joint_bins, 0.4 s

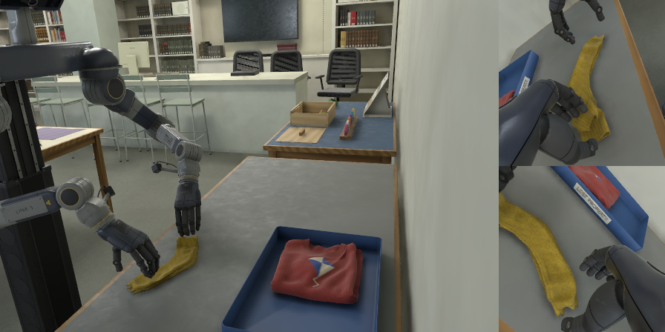R joints -26 -19 4 121 -6 -67 12, 349 -112 58, -1 0 -100, 98 20 -1, 74, tips 15 2 124, 21 91 125, 4 91 126, -12 92 121, -28 91 108. L joints 78 51 -114 106 71 -50 -42, 360 126 47, 1 -4 -100, -34 94 -4, 41, tips 15 -19 124, 21 -75 126, 4 -75 125, -13 -75 122, -27 -77 109. Torso joints 639. Base. Camera 912 -809 599, -32 89 -32, 95 32 -5

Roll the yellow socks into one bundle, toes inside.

130 134 102 123 80 110 198 197 128 128 128 128 128 128 128 128 128 128 128 128 128 128 128 132 125 123 126 127 133 123 109 128 128 128 128 128 128 128 128 128 128 128 128 128 128 128 128 128 128 128
